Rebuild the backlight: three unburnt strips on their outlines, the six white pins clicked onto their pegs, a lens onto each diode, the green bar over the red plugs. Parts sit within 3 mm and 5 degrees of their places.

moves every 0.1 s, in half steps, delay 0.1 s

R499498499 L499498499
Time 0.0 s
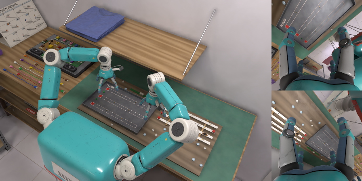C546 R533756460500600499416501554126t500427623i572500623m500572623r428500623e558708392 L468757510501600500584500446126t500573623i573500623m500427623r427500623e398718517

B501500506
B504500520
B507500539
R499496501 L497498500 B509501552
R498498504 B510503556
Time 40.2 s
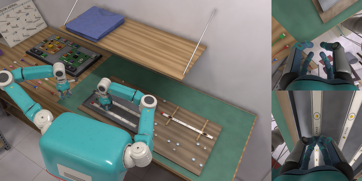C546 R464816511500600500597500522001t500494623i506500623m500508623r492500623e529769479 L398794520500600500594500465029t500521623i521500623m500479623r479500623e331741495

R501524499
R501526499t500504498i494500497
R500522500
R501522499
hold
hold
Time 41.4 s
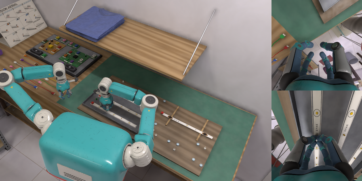C546 R468812509500600500598500522006t500491624i509500623m500510623r490500623e535767478 L398794520500600500594500465029t500521623i521500623m500479623r479500623e331741495

R590494447500504500500i505500500m500503500r497500500
R592498446500506500500
R589498443499506499500
R588498444499504499500
R589496446500504500500
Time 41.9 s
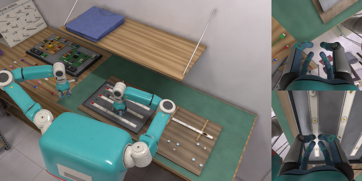C546 R491811494500600500599500517014t500486623i514500623m500514623r486500623e560770467 L398794520500600500594500465029t500521623i521500623m500479623r479500623e331741495

R591496444500506500500
R591498444499506499500
R589498446499504499500
R589498446500504500500
R591498444500506500500
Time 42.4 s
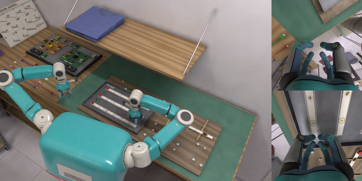C546 R516811480500600501599500513014t500486623i514500623m500514623r486500623e582770446 L398794520500600500594500465029t500521623i521500623m500479623r479500623e331741495

R591498444499506499500
R588496447499504499500
R579496452500504500500
R568498458500504500500
R547498469
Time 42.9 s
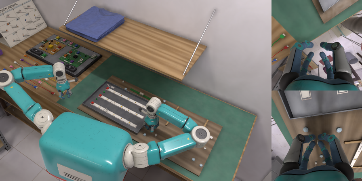C546 R539811466500600501600500508014t500486623i514500623m500514623r486500623e594766417 L399794520500600500594500465029t500521623i521500623m500479623r479500623e331741495

R530498480
R516498490
hold
hold
hold
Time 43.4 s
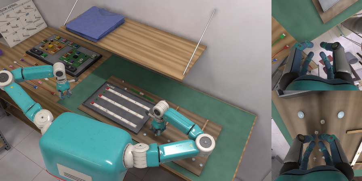C546 R544811463500600500600500508014t500486623i514500623m500514623r486500623e595764411 L398794520500600500594500465029t500521623i521500623m500479623r479500623e331741495

hold
R496512501
R493524504
R494528503
R499522499t500504500i496500500m500497500r503500500
R500514497i495500500m500496500
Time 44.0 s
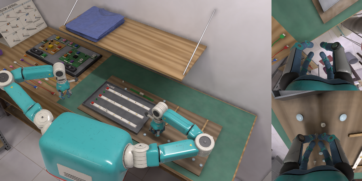C546 R544816464500600500600500508014t500486623i514500623m500514623r486500623e595767412 L399794520500600500594500465029t500521623i521500623m500479623r479500623e331741495

R499508499t500505500i495500500r504500500
Rt500505500i495500500m500496500r504500500
R499500499t500505500i495500500m500496500r504500500
Rt500505500i494500500m500496500r504500500
Rt500502500r505500500
